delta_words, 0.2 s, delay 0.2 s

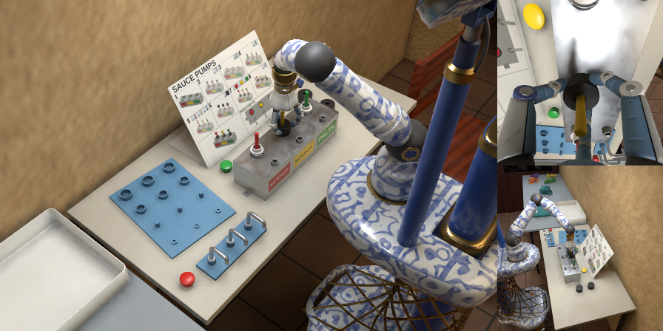R 94 1224 1359, 0 100 0, 37 0 -93, 49, tips 0 -31 146, 32 5 145, -21 27 145. Base. Camera 2153, -1 72 69, 100 1 0

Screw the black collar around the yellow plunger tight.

R left 1 near 3 cw 1 close 15t500507498i486506498m504485497 B500500500
